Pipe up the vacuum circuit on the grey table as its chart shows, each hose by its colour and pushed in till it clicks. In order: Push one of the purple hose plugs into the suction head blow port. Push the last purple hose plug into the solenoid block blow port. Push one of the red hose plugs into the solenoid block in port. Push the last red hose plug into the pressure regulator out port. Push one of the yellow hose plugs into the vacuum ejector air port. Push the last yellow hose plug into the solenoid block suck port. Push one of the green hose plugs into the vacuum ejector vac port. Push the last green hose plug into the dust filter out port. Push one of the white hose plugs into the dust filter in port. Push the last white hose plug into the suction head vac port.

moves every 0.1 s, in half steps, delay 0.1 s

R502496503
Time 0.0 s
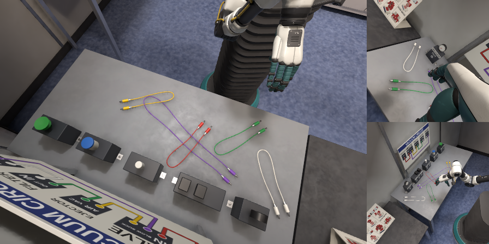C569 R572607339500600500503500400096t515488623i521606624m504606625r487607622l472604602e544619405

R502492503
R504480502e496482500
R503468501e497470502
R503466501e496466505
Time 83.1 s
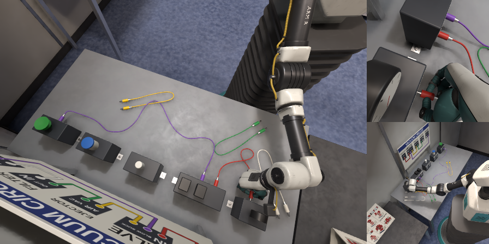C569 R563669247532584455423550539003t517533606i519556608m507546562r490543555l478542550e584610337

Rt501510494i500486491
Rt501508496i503488493
Rt501506496i502489494
Rt501507496i502488493
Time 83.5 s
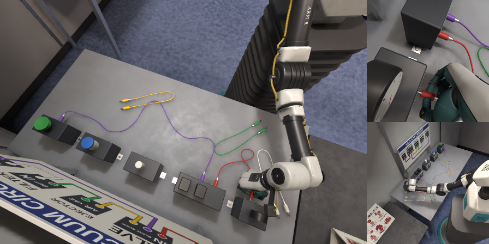C569 R563668246532584455423550539002t517534606i519556608m507546562r490543555l478542550e584610337

R501494497498496501500t501508495i503487492
R500494493497494502500t501510494i502486491
R500490488497494502500t502513493i501483489
R500490486497494502500t503515491i504481487
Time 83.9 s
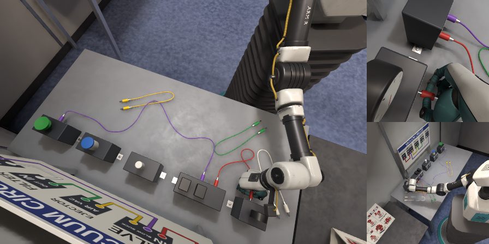C569 R563668246532584455422550537002t517534606i519556608m507546562r490543555l478542550e584610337

R498490482t503517489i504479485
R498492482t503520487i505478483
R497488481t503522486i506476481
R498486478
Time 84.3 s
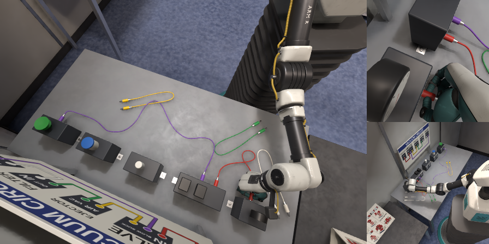C569 R563668244532584456420549535001t517535605i519556608m507546562r490543555l478542550e584608336

R497486473t504521487
R496486472t505521486i506476482
R497486473
R499490484
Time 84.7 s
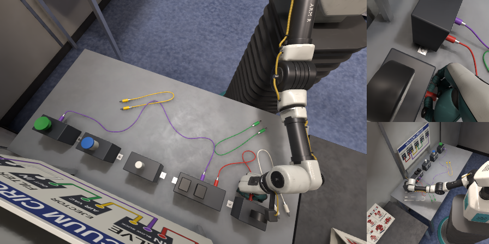C569 R562668243532584456421549535001t515535605i518557608m507546562r490543555l478542550e584605333

R499494498
R500498507
R501498513
R503498512
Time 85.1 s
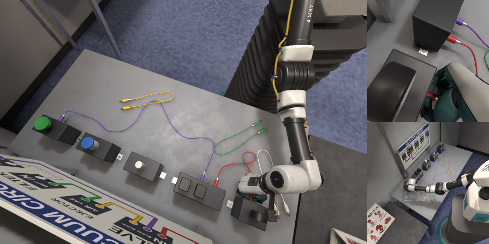C569 R562668243532583455421550535001t516535606i519556608m507546562r490543555l478542550e584607335

R503498512
hold
hold
R502496503t502517489i504481487
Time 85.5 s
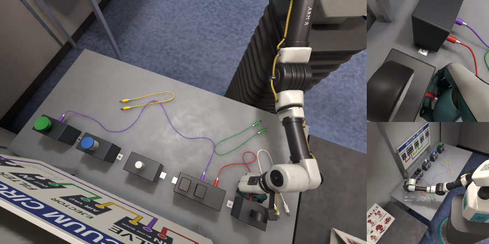C569 R562668243532583455420550534001t517535606i519556608m507546562r490543555l478542550e584609336

R502496499500500500500t500506497i501493497
Rt500499500i500501500
Rt501496500i500502499
Rt501495500i500504499
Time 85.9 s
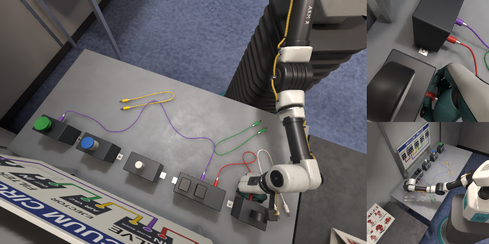C569 R562668243532583455420550534002t517534606i518558609m507546562r490543555l478542550e584608336

R499494503t501492501i499508499m500499505r500498504l501498504
R499480513t500495500m500499506r500499503l500499503
R498466527t500499500i499504500m500498508r500498507l501498506
R498450544502500506500t500502500i500500499m500499507r500499503l500499503
